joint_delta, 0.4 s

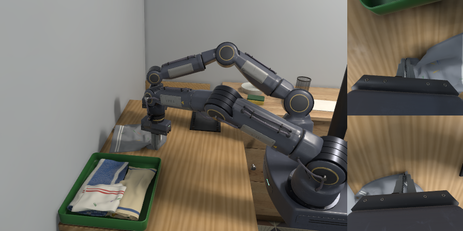R joints 7 59 7 50 -27 72 -85, 646 -270 23, 0 0 -100, -100 1 0, 9. L joints -22 77 15 38 -34 77 -68, 609 -77 14, 0 0 -100, 96 -27 0, 3. Torso joints 486. Base. Camera 418 987 706, 10 -88 -46, -99 -13 2

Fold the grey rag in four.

R499497500503500501501497 L499499499500500502501497 B500500500
